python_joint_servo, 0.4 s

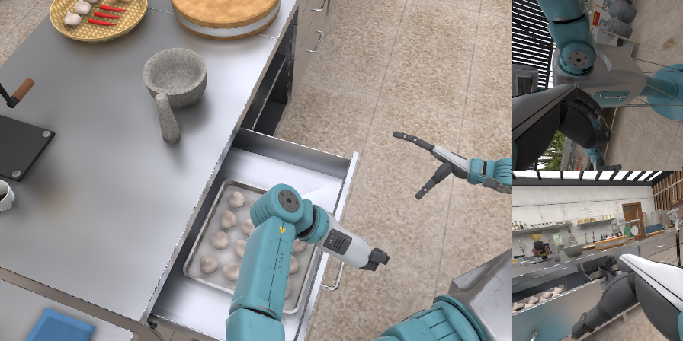R joints 26 39 -34 133 25 -34 73, 494 -44 173, 15 86 -48, 97 -2 26, 96, tips 15 -12 123, 27 143 97, 4 153 102. L joints 14 114 9 125 -10 81 43, 333 229 329, 11 -56 -82, 88 44 -18, 31, tips 16 -25 123, 21 -70 125, 4 -72 126. Torso joints 123. Camera 125 532 1126, 48 -21 -85, -42 -91 -1
right.servo_j([0.459, 0.687, -0.588, 2.313, 0.439, -0.601, 1.282])
right.gripper.move(0.096)
right.move_thumb(0.015, -0.012, 0.123)
right.move_index(0.027, 0.143, 0.097)
right.move_middle(0.004, 0.153, 0.102)
left.servo_j([0.244, 1.995, 0.165, 2.182, -0.171, 1.417, 0.755])
left.gripper.move(0.031)
left.move_thumb(0.016, -0.025, 0.123)
left.move_index(0.021, -0.070, 0.125)
left.move_middle(0.004, -0.072, 0.126)
torso.move(0.123)

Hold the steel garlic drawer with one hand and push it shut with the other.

right.servo_j([0.515, 0.719, -0.695, 2.268, 0.368, -0.568, 1.124])
right.move_index(0.026, 0.144, 0.097)
left.servo_j([0.224, 1.655, -0.164, 2.307, 0.004, 1.090, 0.622])
left.gripper.move(0.038)
left.move_thumb(0.015, -0.021, 0.125)
left.move_index(0.021, -0.073, 0.125)
left.move_middle(0.004, -0.073, 0.126)
torso.move(0.125)
